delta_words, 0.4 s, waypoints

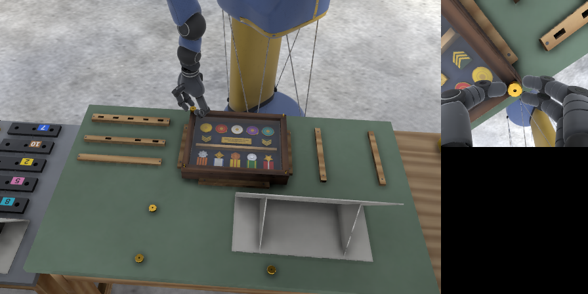R -93 1033 1012, 0 100 0, -70 0 72, 24, tips 0 -24 158, 15 22 160, -15 22 160. Base. Camera 1094, 1 78 63, 100 -1 0

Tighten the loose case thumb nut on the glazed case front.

R right 1 ccw 43 close 1t500501500i500500500m500500500 B500500500
